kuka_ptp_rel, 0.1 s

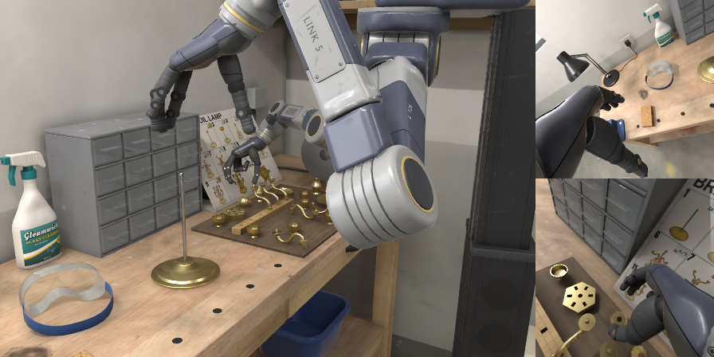R joints 28 47 34 45 19 -87 -58, 548 -420 97, -8 37 -93, 98 21 0, 56, tips 15 11 124, 24 82 125, 6 82 125, -10 40 66, -22 39 60. L joints -92 -66 147 123 82 -115 15, 322 373 414, 0 0 -100, -100 0 0, 96, tips 15 12 123, 21 -106 124, 4 -106 125, -13 -107 122, -28 -104 102. Torso joints 760. Base. Camera 47 1016 536, 27 -92 -28, -96 -28 0

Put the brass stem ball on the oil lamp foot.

R: PTP_REL {A1 1.39, A2 0.85, A3 -0.10, A4 -3.30, A5 -0.08, A6 1.18, A7 -1.40}
R: GRIP(55.7)
